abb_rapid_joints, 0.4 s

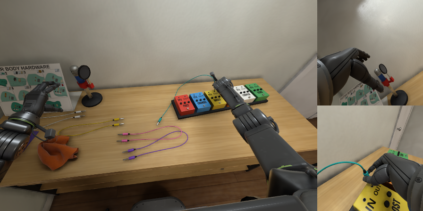R joints 54 28 -36 35 2 -38 102, 737 -459 119, 60 10 -79, 30 -95 11, 4, tips 15 26 105, 14 48 106, 6 38 54, -8 35 48, -18 34 44. L joints -17 50 18 133 19 -30 36, 500 329 322, 78 -8 -62, -62 6 -79, 81, tips 13 10 103, 18 -89 104, 3 -89 105, -11 -90 102, -24 -88 86. Torso joints 791. Base. Head -6 49. Camera 131 -8 658, 65 -7 -76, -11 -99 0
T_ROB_R: MoveAbsJ [53.7,28.4,-35.9,34.9,1.8,-38.3,102.1], vmax, fine, tool0;
T_ROB_R: g_MoveTo 4.2;
T_ROB_R: Set_thumb [14.5,26.1,105.1];
T_ROB_R: Set_index [14.0,47.9,106.3];
T_ROB_R: Set_middle [5.6,37.7,54.1];
T_ROB_R: Set_ring [-8.4,35.4,48.0];
T_ROB_R: Set_little [-18.5,34.4,43.8];
T_ROB_L: MoveAbsJ [-16.9,49.5,17.9,133.1,18.9,-29.6,35.6], vmax, fine, tool0;
T_ROB_L: g_MoveTo 80.6;
T_ROB_L: Set_thumb [12.6,10.3,103.3];
T_ROB_L: Set_index [17.7,-89.0,104.3];
T_ROB_L: Set_middle [3.3,-89.5,105.3];
T_ROB_L: Set_ring [-10.6,-90.1,102.1];
T_ROB_L: Set_little [-23.6,-87.9,85.7];
Set_torso [791.1];
Set_base [0.0,0.0,0.0];
Set_head [-6.4,49.0];

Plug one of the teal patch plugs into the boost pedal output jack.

T_ROB_R: MoveAbsJ [51.9,29.5,-35.6,37.4,1.8,-39.0,102.7], vmax, fine, tool0;
T_ROB_R: g_MoveTo 0.0;
T_ROB_R: Set_thumb [14.6,34.6,103.0];
T_ROB_R: Set_index [14.8,39.2,103.5];
T_ROB_R: Set_middle [5.6,36.7,55.1];
T_ROB_R: Set_ring [-8.4,35.4,48.9];
T_ROB_R: Set_little [-18.2,34.4,43.8];
Set_head [-6.5,48.9];
